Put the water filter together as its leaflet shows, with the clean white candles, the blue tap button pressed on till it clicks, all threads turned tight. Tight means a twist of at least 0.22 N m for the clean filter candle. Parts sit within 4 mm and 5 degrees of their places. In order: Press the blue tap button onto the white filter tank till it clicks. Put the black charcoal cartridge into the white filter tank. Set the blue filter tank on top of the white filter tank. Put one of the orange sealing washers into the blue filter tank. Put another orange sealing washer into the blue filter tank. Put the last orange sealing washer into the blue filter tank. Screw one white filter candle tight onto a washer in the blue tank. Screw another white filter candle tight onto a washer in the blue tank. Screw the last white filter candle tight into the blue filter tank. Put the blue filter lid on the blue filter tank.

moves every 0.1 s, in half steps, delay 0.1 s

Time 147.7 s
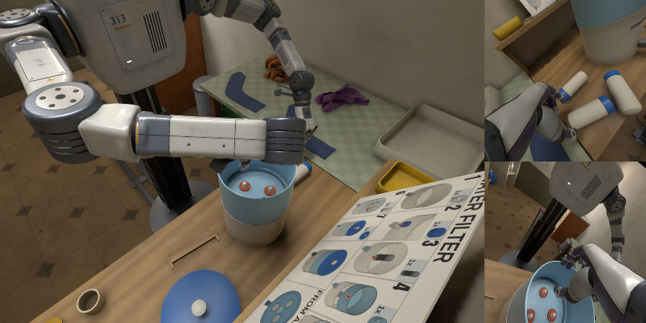C549 R492612352491597524466474591043t516518624i524576625m506576625r490540566l479539559e426565319 L548675428482598493465500594039t515490624i515416625m506457575r490460566l479461560e519594523

R481506481521568503500
R484510475523568500500e386550461
R487512468521570496500e384548469
R488514462520570494500e381550480
R487514461519568493500e383550491
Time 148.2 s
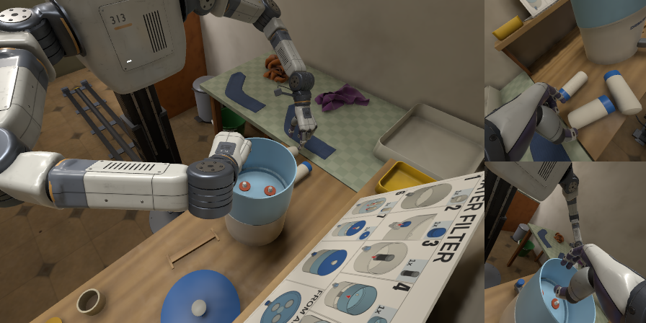C549 R489613347513590542525457586043t516518624i524576625m506576625r490540566l479539560e397576309 L548675428482598493465500594039t515490624i515416625m506457575r490460566l479461560e519594523

R487516461518564491500e390538498
R490512469514554492500
R493508478509540492500
R498506489506524494500
R500504493502512496500
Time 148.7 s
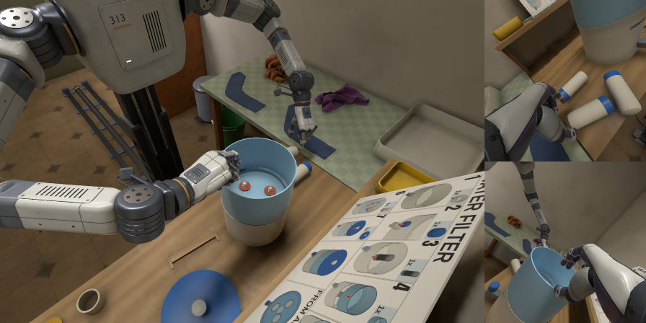C549 R487616339539583540558444559043t516518624i524576625m506576625r490540566l479539560e376582309 L547675428482598493465500594039t515490624i515416625m506457575r490460566l479461560e519594523

hold
R500502500500502500500
hold
hold
R500518500t499505500i500495500m500495500 L500520500t500499500i500501500
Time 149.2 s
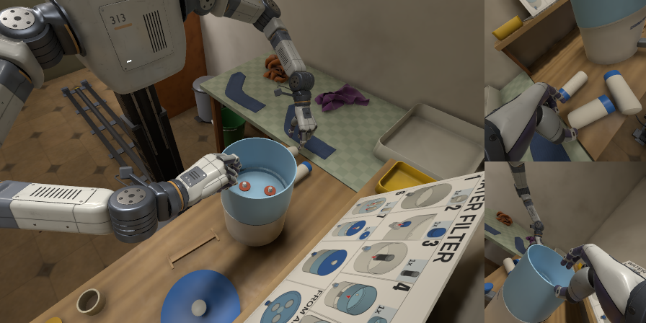C549 R487616338542582539560443556043t516518624i524576625m506576625r490540566l479539560e374583310 L548675428482598493465500594039t515490624i515416625m506457575r490460566l479461560e519594523

R502536499 L500540500
R502544499t500505500i500495500m500495500 L499546498500498500500
R500540500t500504500i500495500m500495500e502532511 L501542497
R500536500t500504500i500495500m500495500 L500534500
R500528500t500504500i500495500m500495500 L498526501
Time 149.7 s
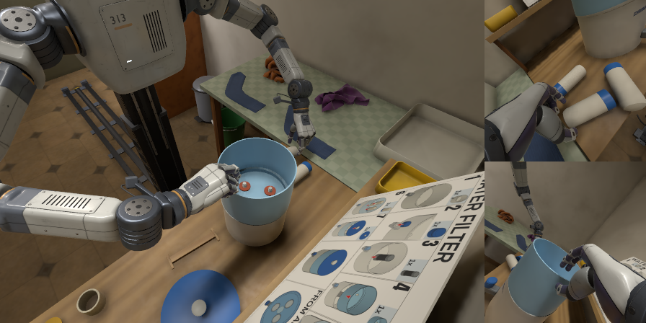C549 R487626338541582539560443556029t515524624i524568625m506569625r490540566l479539560e375590312 L548685428482598493464500593038t515489624i515417625m506457575r490460566l479461560e516602520

R500518500t500504500i500495500m500495500 L500520500
R500512500t500504500i500495500m500495500 L501514502
Rt500505500i500495500m500495500
Rt500505500i500494500m500494500 L500502500
Rt500505500i500494500m500494500
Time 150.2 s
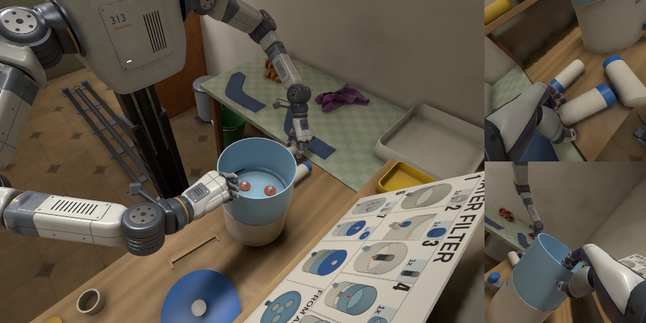C549 R487629338541582539560443556015t515531624i524560626m506561626r490540566l479539560e376591312 L548689428482598493464500593038t515489624i515417625m506457575r490460566l479461560e515604519

Rt500505500i500494500m500494500
Rt500505500i499497500m500494500
Rt500505500i499499499m500494499
Rt500503499i499496499m500498499 Lt500498500i500502500
Rt501510496i499492498m499496497r500500498l500501498 Lt500495500i500505500
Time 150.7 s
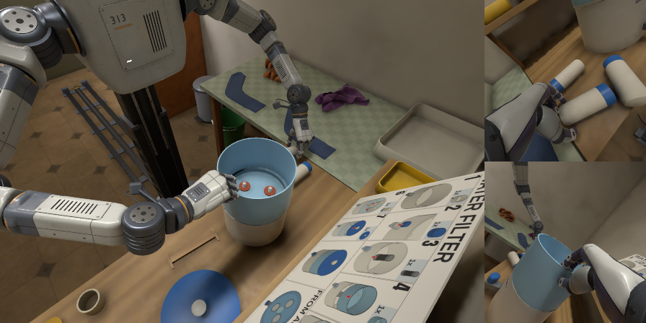C549 R487629338541582539560443556004t515536625i524556626m507554626r490540566l479539560e376591312 L548689428482598493464500593038t515489624i515417625m506457575r490460566l479461560e515604519

Rt502517493i498489496m499492495r500500497l501500497 Li500505500
Rt502519492i497488495m499491494r500500497l501500497 Lt500496500i500505500
Rm499491495r500500497l501500497 Lt500496500i500505500
Rt502518493i498490496r500500497 Li500505500
Rr500500497l500500498 Lt500496500i500505500
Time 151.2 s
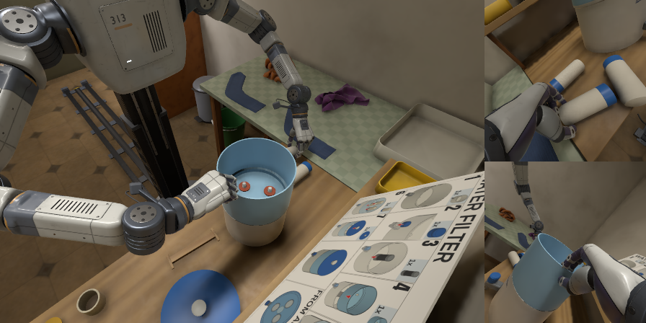C549 R487629338541582539560443557001t515538624i523554625m506553625r490540562l479539556e376591312 L548689428482598493464500593028t515483624i515424625m506457575r490460566l479461560e515604519

Rr500500497l500500498 Lt500498500i500503500m500500499
Lt500493499i500506499m500500497r500500498l500500498
Rr500501497l500501498 L493484497r500500497l501500497
L484462493t501492499i501508499m501500497r500500497
L478444490t501492499i501508499m501500497r500500497l501499497
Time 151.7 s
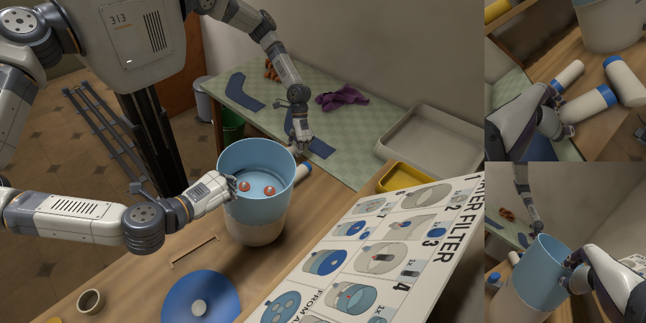C549 R487629338541582539560443556001t515538624i524554625m505553625r490540558l479540553e376591312 L547687428482598493464500593026t515482624i515426625m506457572r490460564l479461558e516602520

Rr499501499l500501499 L473440491m500500497r500500497
L469438489m500500497r500500497l500500498
L468438487m500500497r500500497l500500498
Rr500502499l500501499 L464438485
L461438482m500499498r500499498l500499498
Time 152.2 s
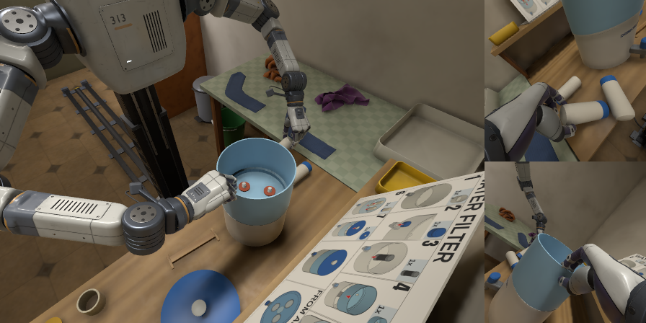C549 R487629338541582539560443556001t515538624i524554625m505553625r490541557l478541551e376591312 L539670425483598493464500593026t515482624i515426625m507457567r490460559l479460554e518592525

L463434478500494500500
L467428474502486499500
L473418465502476499500m500500499r499498499l500499499
L481406455502466496500
L488400451502458496500
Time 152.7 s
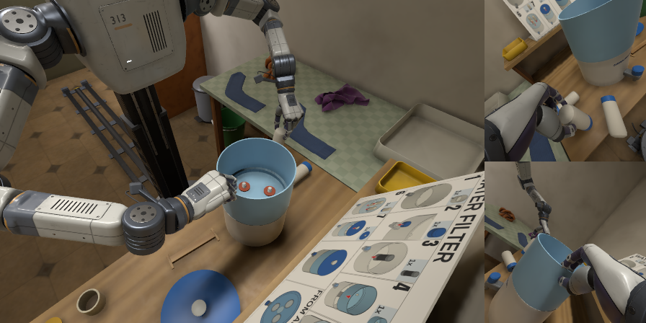C549 R487629338541582539560443556001t515538624i524554625m505553625r490543556l478542551e376591312 L530650417485598492452500587026t515482624i515426625m507456565r490458557l478459552e517595524

L493398448502454496500
L494400445505452497500
L494400445505452497500
L493406448505456497500
L494416452506462499500
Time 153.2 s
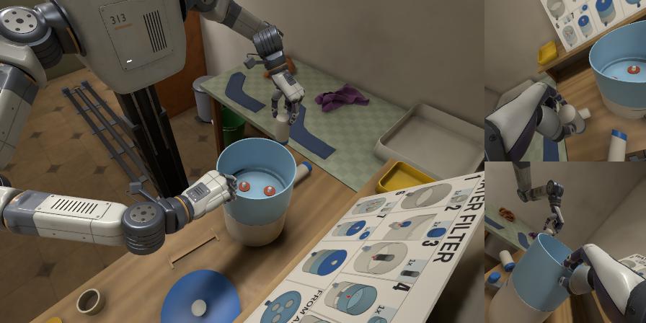C549 R487629338541583539560443557001t515538624i524554625m505553625r490543556l478542551e376591312 L529623403493599489419501558026t515482624i515426625m507456565r490458557l478459552e525613493

L491424456504466500500e558470370
Rt501518493 L491438463503472498500e582400420
L496452472503478498500e586362456
L499458479504480500500e569360466
L496458479504480502500e548368460
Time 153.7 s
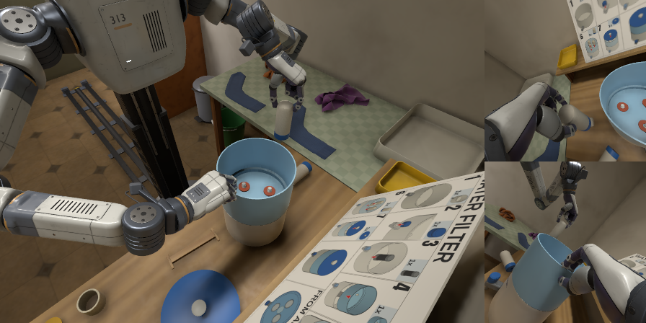C549 R487629338541582539560443556001t515538624i524554625m505553625r490543556l478542551e376591312 L527606393498600491406501533026t515482624i515426625m507456565r490458557l478459552e544589471

L490460473504478502500e533374451
L484462467503474501500e520372442
Re500498500 L479464463503470501500e506376430
L477464463503470501500e492382427
L462468455506466501500e479392410
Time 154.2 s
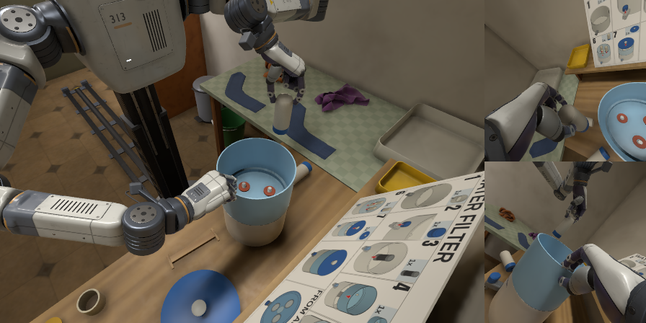C549 R487629338541582539560443556001t515538624i524553625m505553625r490543556l478542551e376591312 L523596385499600494400500509026t515482624i515426625m507456565r490458557l478459552e548555455

L440476441506456501500e454394378
L420492432504450500500e432406361
L413506432506450501500e420434368
L421508441506458501500e424454394
L444508460503470501500e439466429
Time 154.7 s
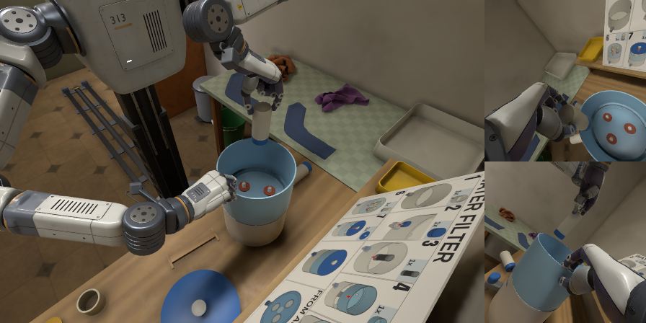C549 R487629338541582539560443556001t515538624i524554625m505553625r490543556l478542551e376590312 L505594369501600499405500468026t515482624i515426625m507456565r490458557l478459552e530534422

L466504476501482502500e457476458
L483502487501490502500e476484480
L490500492e485486491
Le493492497
L500498500498500501500
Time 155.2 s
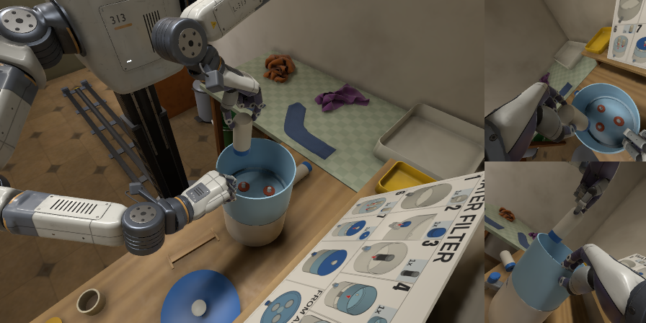C549 R487629338541582539560443556001t515538624i524553625m505553625r490543556l478542551e376590312 L498595364501600500410501456026t515482624i515426625m507456565r490458557l478459552e523529415

hold
hold
hold
L497524499493500497500e492486498
L497550499487500494500t500488498i501512498e482476495
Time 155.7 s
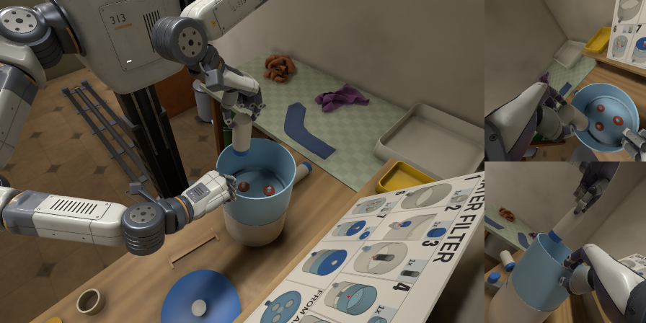C549 R487629338541582539560443556001t515538624i524553625m505553625r490543556l478542551e376590312 L498595364500600499410500456026t515482624i515426625m507456565r490458557l478459552e523528415

L498568501490500495500t501484497i502516496e480488487
L500576500493500497500t501483497m500499499r500499499e490516480
L500580500i501516496e498538478
L501578502i501516497m500499499e506554480
L501562502m500500499r500500499l500500499e508550486
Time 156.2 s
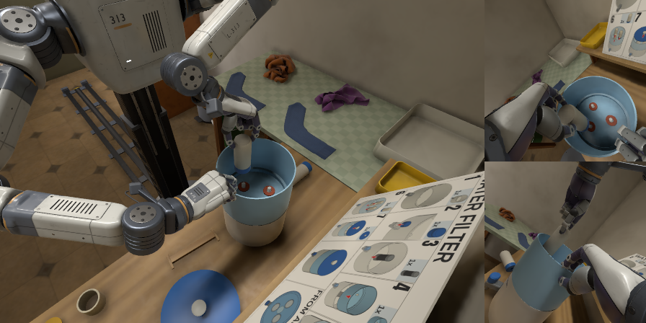C549 R487629338541582539560443556001t515538624i524553625m505553625r490543556l478542551e376590312 L497616364504600492410500456026t515482624i515427625m507455564r490457557l478459552e521534410

L500544500
L500526500
L498514501
hold
L500500500
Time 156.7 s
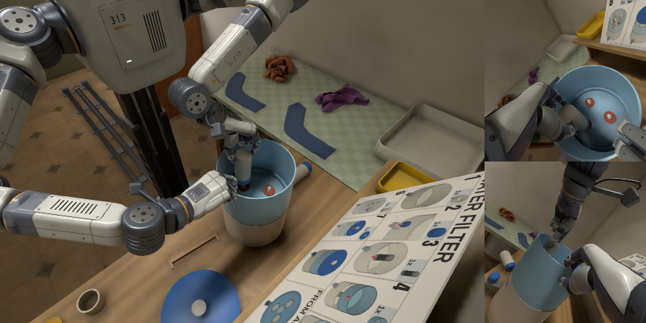C549 R487629338541582539560443556001t515538624i524553625m505553625r490543556l478542551e376590312 L497625364504600492410500456026t515482624i515427625m507455563r490457556l478459551e521539409

hold
hold
L501508497
L504516495
L504518495
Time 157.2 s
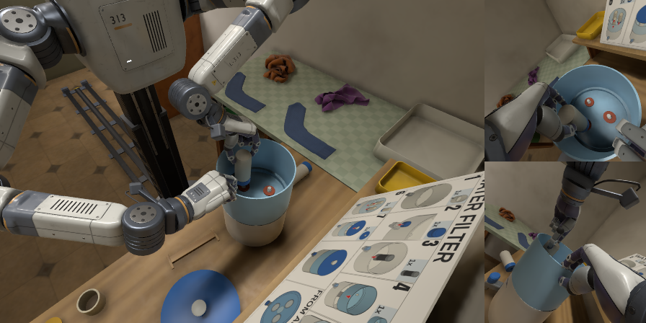C549 R487629338541582539560443556001t515538624i524553625m505553625r490543556l478542551e376590312 L498626363504600492410500456026t515482624i515427625m507455563r490457556l478459551e521541408

L501514497
L500512500
L500510500503500501500
L498508501506500501500
L497506502507500503500
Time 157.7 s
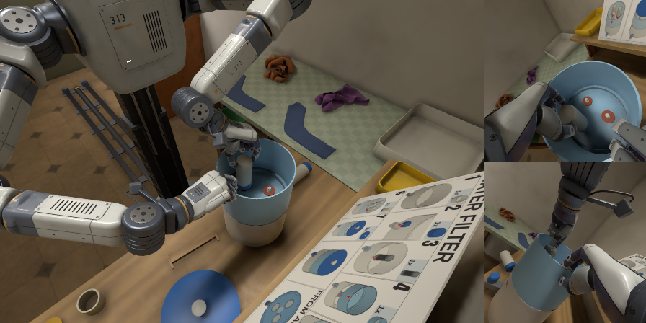C549 R487629338541582539560443556001t515538624i524553625m505553625r490543556l478542551e376590312 L498630363503600493410500456026t515482624i515427625m507455563r490457556l478459551e521543407

L498504504508500505500
L498504504510500505500
hold
L497502502
hold
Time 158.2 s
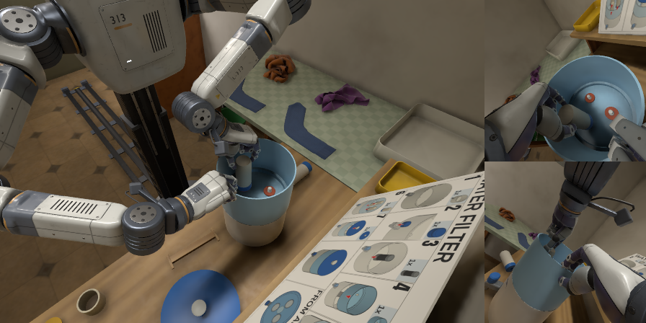C549 R487629338541582539560443556001t515538624i524553625m505553625r490543556l478542551e376590312 L498631364500600500410500456026t515482624i515427625m507455563r490457556l478459551e521544407

hold
Lt500482496i502517496
Le514528508
Le526554515
Li503518496e523564514
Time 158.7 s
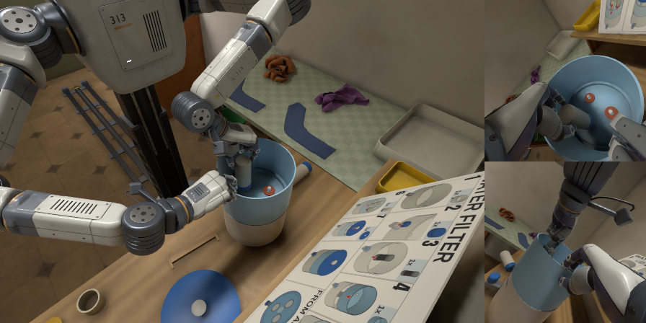C549 R487629338541582539560443556001t515538624i524553625m505553625r490543556l478542551e376590312 L497631364500600500410500456026t515481624i515427625m507455563r490457556l478459551e523550408

Le521568515
Le518568517
L502502499500512500500e511550514
Rt500518493 L502502499500534500500
L502502499500560500500
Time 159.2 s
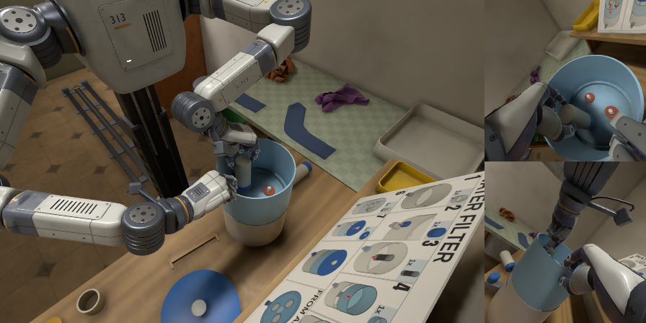C549 R487629338541582539560443557001t515538624i524553625m505553625r490543556l478542551e376590312 L497631364500600500407500462026t515482624i516427625m507455563r490457556l478459551e527563412

L500502500500586500500
L502502499500602500500e536462546
L502502499498604501500e542454559
L500502500500604500500
L499502498500604500500e540470574
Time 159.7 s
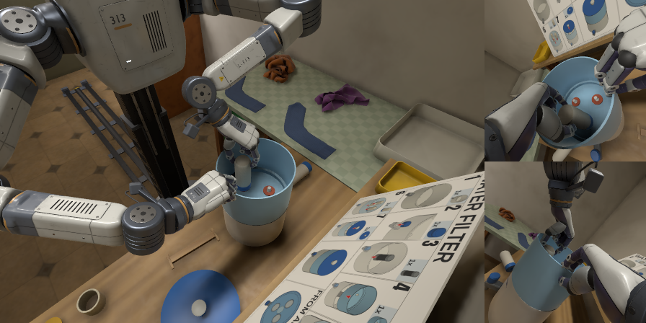C549 R487629338541582539560443556001t514538624i524553625m505553625r490543556l478542551e376590312 L497631363500600500410500545026t514482624i516427625m507455563r490457556l478459551e537553425

L499502498501604502500
L500502500501606502500e534472585
L498502501499606503500t502482497i501517496e521464572
L498504501501606502500
L498502501499584503500e496448519
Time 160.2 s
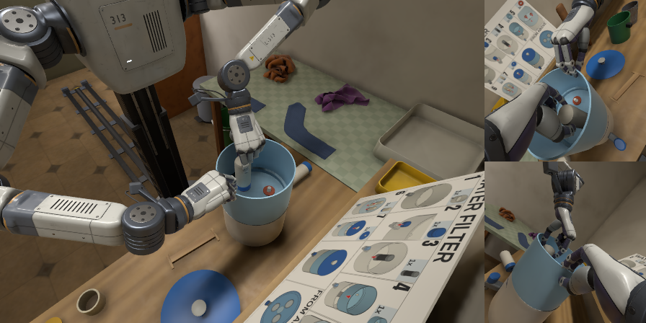C549 R487629338541582539560443556001t514538624i524553625m505553625r490543556l478542551e376591312 L497631363501600501488499599026t514481624i515427625m507455563r490457556l478459551e543543443

L500502500499548503500
L500502500498524501500
L500502500500514500500
L502502499501514502500
L500502500501514502500
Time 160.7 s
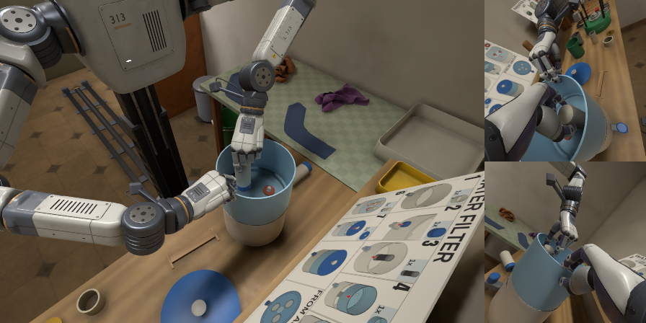C549 R487629338541582539560443556001t514538624i524553625m505553625r490543556l478542551e376590312 L497631363500600500526500597026t515482624i514427625m507455563r490457556l478459551e541535442

L500502500500514500500
L500502500500514500500
L500502500502514499500
L500502500502514499500e472464470
L499502503503516501500e476472477
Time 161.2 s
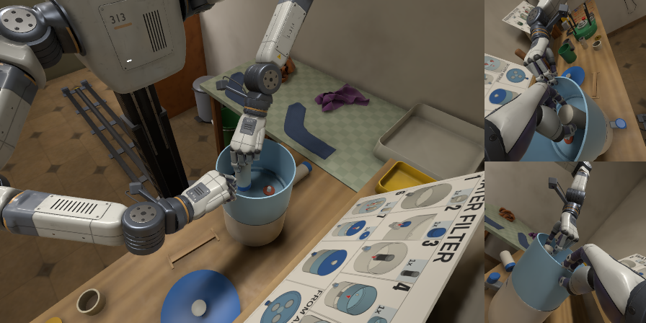C549 R487629338541582539560443556001t514538624i524553625m505553625r490543556l478542551e376590312 L497631364500600500539500592026t515482624i514427625m507455563r490457556l478459551e536526437

L500502500500514500500e482482483
L496502498498514501500e510518505
L496502498500514500500e541560536
L502502499500522500500e556596555
L504502500500536500500e552614557
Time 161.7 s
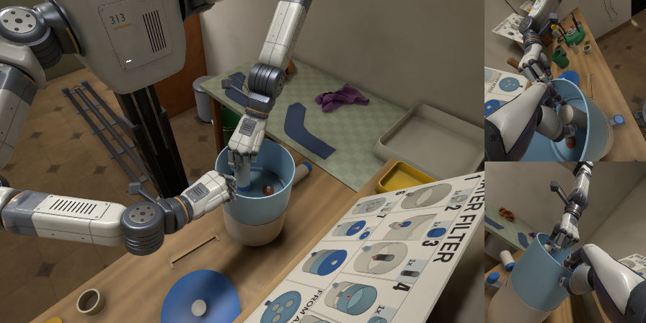C549 R487629338541582539560443556001t514538624i524553625m505553625r490543556l478542551e376590312 L496631363500600500552500586026t515482624i515428625m507455563r490457556l478459551e541536442

L503502501500546500500e536618539
L503502501500550500500e520602525
L503502501500558500500t499481496e508588502
L503502501500578500500
L503502501500594500500
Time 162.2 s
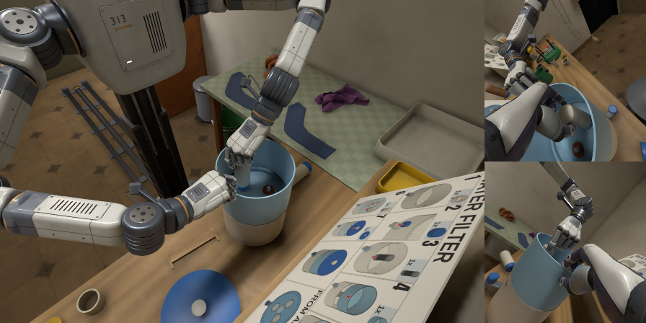C549 R487629338541582539560443557001t514538624i524553625m505553625r490543556l478542551e376590312 L496631364500600500586500552026t515482624i515427625m507455563r490457556l478459551e546561445

L503502501500602500500e473530427
L503502501502606499500
L503502501502604499500e458506411
L503502501502606499500
L503502501501606497500e450488416
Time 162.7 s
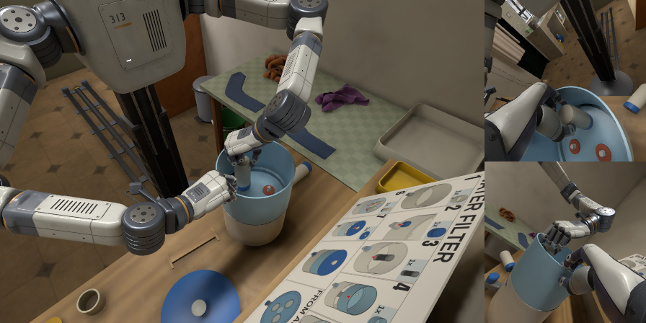C549 R487629338541582539560443556000t514538624i524553625m505553625r490543556l478542551e376590312 L496631364499600499591500459026t515481624i515427625m507455563r490457556l478459551e536566424

L503502501501604497500e449478423
L502502499501604497500
L502502499501598497500e459486453
L503502501501582497500
R500500500501500497500 L503502501501556497500
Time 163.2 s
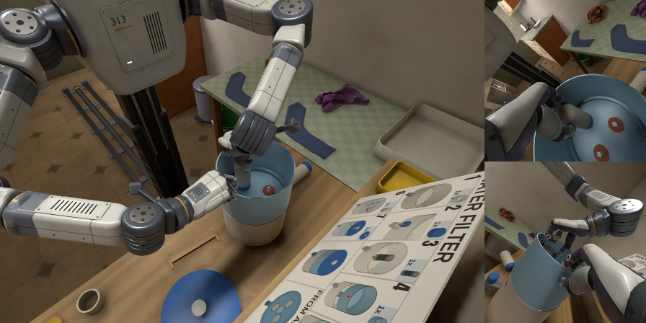C549 R487629338541583539560444557001t514538624i524553625m505553625r490543556l478542551e376589312 L497631364499600499520500402026t515482624i515427625m507455563r490457556l478459551e525561410

L501502502502528499500
L501502502502510499500
hold
R500500500
Lt500488498i502512498
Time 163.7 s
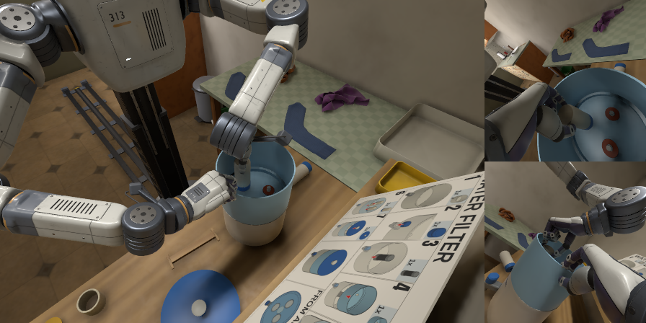C549 R487629338541582539560443556001t514538624i524553625m505553625r490543556l478542551e376590312 L497632364500600500501500400026t515482624i515427625m507455563r490457556l478459551e524561408

L502500499499498498500t500497500i500503500
Rt502518493m500491495 L503500498499492498500t500501500i500498500
L502500499500476500500t500503500i500497500
L502500499500452500500t501506500i500493500m500500501r500500501l500500501
L502500499500424500500t501507500i500492500m500501505r500500503l500501503e524510527
L502498499500402500500t500503500i500495500m500500506r500501503l501503504
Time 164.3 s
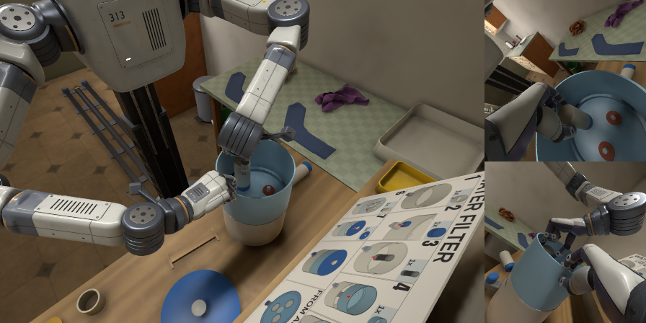C549 R487629338542582539560443556001t514538624i524553625m506553625r490543556l478542551e376590312 L497632364500600500527500404034t515487624i515421626m507455564r490457557l478459551e527563412

L500498500500394500500m500500506r500502506l501502505e545510557
L501498502500394500500t500499500m500500506r500501504l501500503
L501498502500392500500m500501505r500500504l501500502e552500583
L500498500498392501500r500500502l500500502
L500498500497392499500r500500502
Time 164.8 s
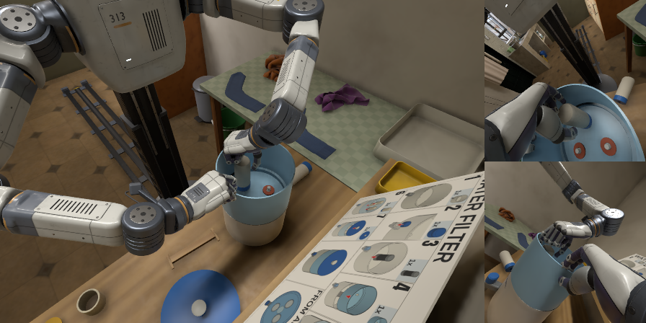C549 R487629338541582539560443556001t515538624i524553625m506553625r490543556l478542551e376590312 L497631364501600501596500470036t515488624i515418625m507456573r490459563l479461557e540564430

L500498500497390499500r500500502l500500502e538482592
L500498500498390501500
Re500502500 L500498500498400501500r500501501e518444559
L498498501498422501500r500501501
L497496499497444499500e500444512
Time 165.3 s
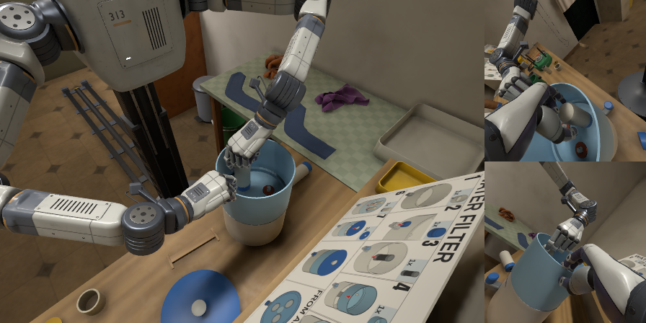C549 R487629338542582539560443556001t515538624i524553625m506553625r490543556l478542551e376590312 L497631364501600501578499562036t515488624i515418625m507456574r490459566l478461559e546554448

L499498498497452499500
L500500500498454501500
L499500503501452502500e498472504
L497500502500452500500e505518511
L500498500500450500500e510546520
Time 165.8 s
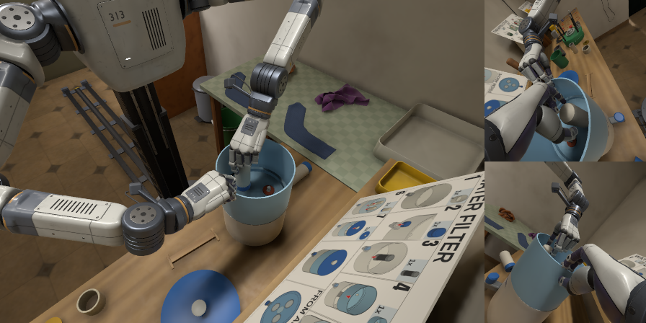C549 R487629338542582539560443556000t515538624i524553625m506553625r490543556l478542551e376590312 L497631364500600501542499591036t515488624i515418625m507456574r490460566l478461559e546547449

L502498499500450500500
L502500499500444500500
L501500497499424498500
L499500498499406498500e492546460
L499498498500398500500
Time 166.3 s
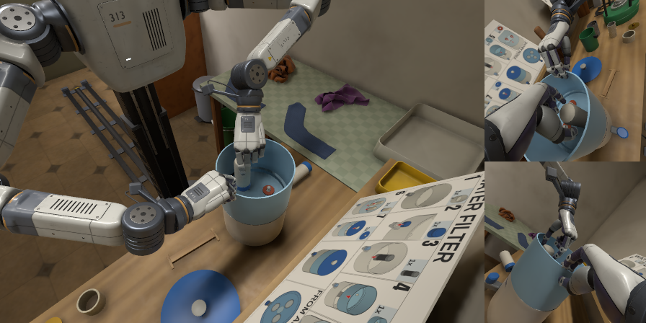C549 R487629338541582539560443556000t515538624i524553625m506553625r490543556l478542551e376590312 L497631364500600500484500599036t515488624i515418625m507456574r490460566l478461559e546560447

L499500498500394500500e471532417
L500500500501392497500
L500500500502392499500e450534406
L498502501503394501500e451502410
L498502501502398499500e446472411
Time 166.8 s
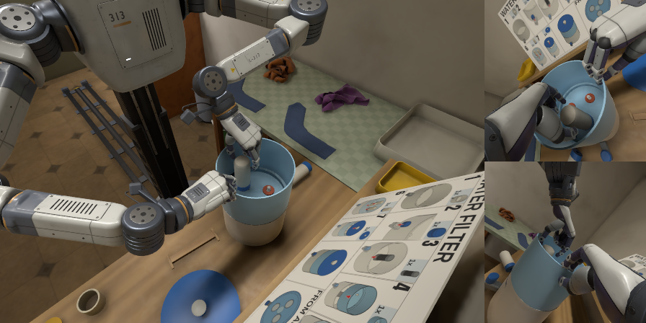C549 R487629338541582539560443556001t515538624i524553625m506553625r490543556l478542551e376590312 L497631364499600499408499540036t515488624i515418625m507456574r490460566l478461559e536567424

L498500501503422498500e461470437
L498498501503450498500e473472460
L501500502502472499500
L500500500501486502500
L498502501501494502500
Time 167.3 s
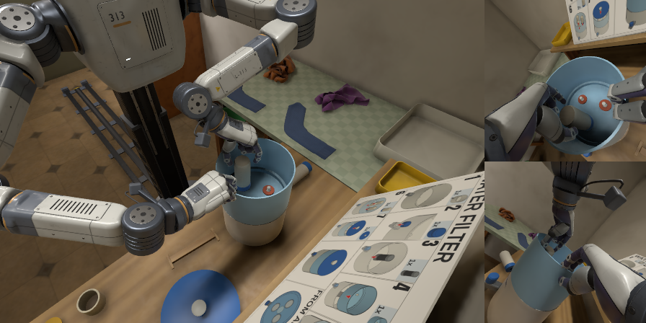C549 R487629338541582539560443556000t515538624i524553625m506553625r490543556l478542551e376590312 L497631364500600499401500487036t515488624i515418625m507456574r490460566l478461559e530562415

L500500500
hold
hold
L498504501t500495500i500505500
L498506501
L498506501i500505500
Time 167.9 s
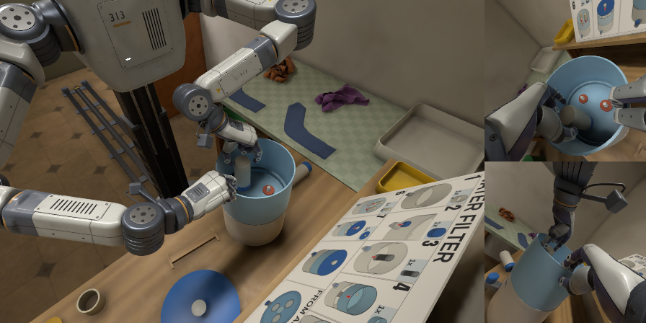C549 R487629338542582539560443556000t515538624i524553625m506553625r490543556l478542551e376590312 L497631364500600500401500485033t515486624i515420626m507456574r490460566l478461559e529563414

Lt500496500i500505500
L500502500i500505500
L500502500t500501500i500506500
L500504500t501497500i501504500
L500504500500502500500t501490498i501509498m500500498r500500498l500500499
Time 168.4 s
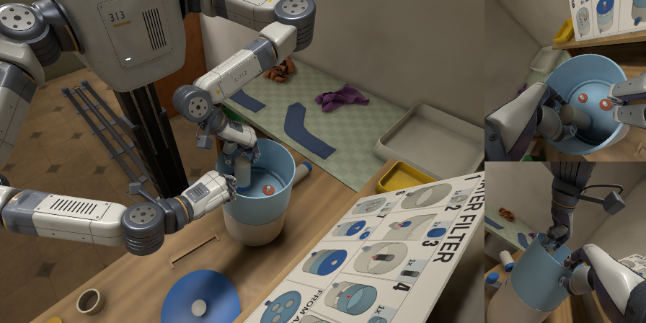C549 R487629338542582539560443556000t515538624i524553625m506553625r490543556l478542551e376590312 L497632364500600500401500485028t515484625i515426626m507456574r490460566l478461559e529563414

L500502500500510500500t501483497i502515496m500500497r500500497l501500497
L500500500500522500500t501482497i502517496m500500497r500500497e507486507
L500500500500542500500t501482497i502517496m500500497r500500497l501499497
L500500500500562500500m500500497r500500497
L500500500500582500500m500500497r500500497l500499498e532462544
